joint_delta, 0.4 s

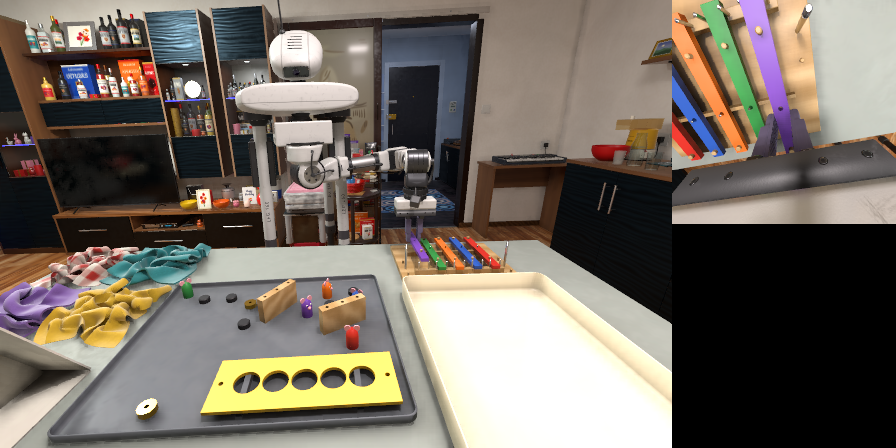R joints -101 93 82 122 84 95 -7, 555 261 69, 0 0 -100, -25 -97 0, 19. Torso joints 555. Base. Camera 1324 -146 411, -92 21 -33, 23 97 -4

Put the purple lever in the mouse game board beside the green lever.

R500496507502507495500481
